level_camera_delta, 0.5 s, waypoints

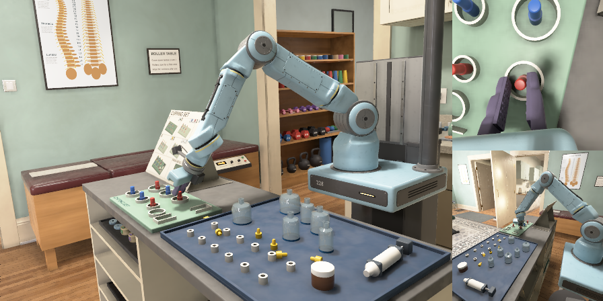R -159 321 1097, -47 82 33, 57 0 82, 21. Base. Camera 373, -1 18 98, 100 6 0

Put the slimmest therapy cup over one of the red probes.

R547447456500500500517 B500500500
